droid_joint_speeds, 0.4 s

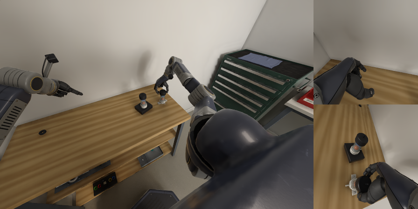R joints 53 79 -59 32 81 -86 -67, 562 -517 107, -15 -13 -98, 74 65 -20, 53, tips 16 12 125, 24 80 125, 7 80 125, -10 40 66, -21 39 59. L joints 10 86 -62 60 51 -68 77, 701 -23 276, 16 -55 -82, -95 -32 3, 37, tips 15 -11 125, 15 -82 125, 7 -43 74, -10 -40 66, -21 -39 59. Torso joints 559. Base. Head -41 44. Camera 97 -56 604, 54 -47 -70, -65 -76 0

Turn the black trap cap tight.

[-0.19, 0.11, 0.04, -0.42, 0.05, -0.20, -0.70, 0.52, 0.000, -0.004, 0.000, 0.000, -0.016, 0.000, 0.000, -0.016, 0.000, 0.000, 0.000, 0.000, 0.000, 0.000, 0.000, 0.00, 0.00, 0.00, 0.00, 0.00, 0.00, 0.00, 0.61, 0.000, 0.000, 0.000, 0.000, 0.000, 0.000, 0.000, 0.000, 0.000, 0.000, 0.000, 0.000, 0.000, 0.000, 0.000, 0.000, 0.000, 0.000, 0.000, 0.00, 0.00]
